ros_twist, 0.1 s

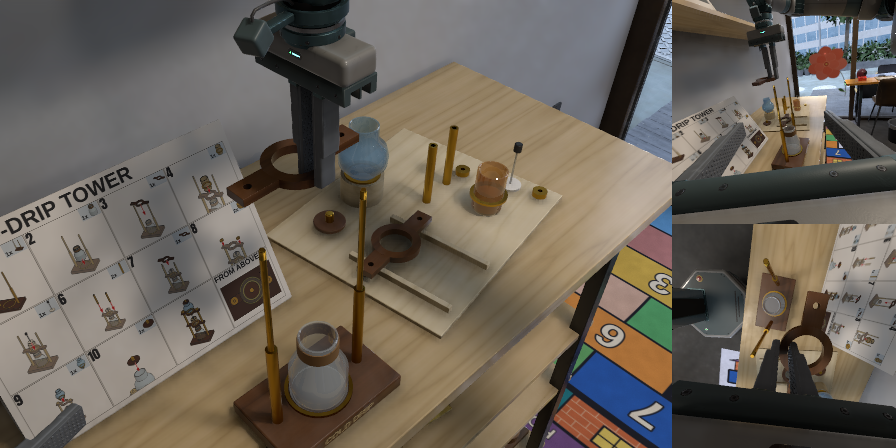R 583 12 1147, -1 0 -100, 99 -11 -1, 15. L 484 358 1112, 19 -98 -10, -98 -19 0, 128. Camera 189 480 1611, 46 -59 -67, -78 -62 1

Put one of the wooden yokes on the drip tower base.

right_twist: {linear: {x: -0.169, y: 0.103, z: 0.040}, angular: {x: 0.00, y: -0.01, z: -0.05}}
right_gripper: {position: 0.000}
left_twist: {linear: {x: 0.000, y: 0.000, z: 0.000}, angular: {x: 0.00, y: 0.00, z: 0.00}}
left_gripper: {position: 0.128}
